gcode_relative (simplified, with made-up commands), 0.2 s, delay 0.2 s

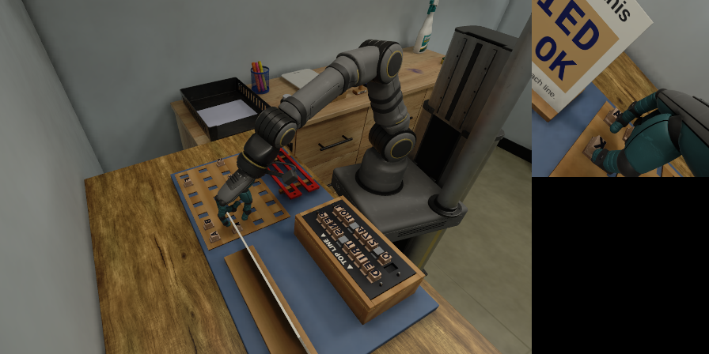R 555 170 59, 0 0 -100, 98 20 0, 10, tips 19 20 105, 18 58 106, 5 28 69. Base. Camera 601 609 550, -19 -73 -65, -96 27 -1

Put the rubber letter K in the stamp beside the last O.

G91 G1 X-0.7 Y0.2 Z-0.5 A0.0 B0.0 C0.0 S10.3
